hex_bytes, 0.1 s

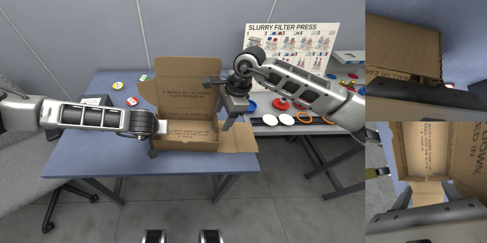R 134 411 337, -13 99 -3, -15 1 99, 75. L -98 494 347, 4 87 50, -100 2 5, 22. Base. Head 0 52. Camera 518, 0 79 62, 100 0 0

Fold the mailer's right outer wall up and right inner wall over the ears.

7547BA7DA7F07FA673528800800800800800800CD1800800800800800
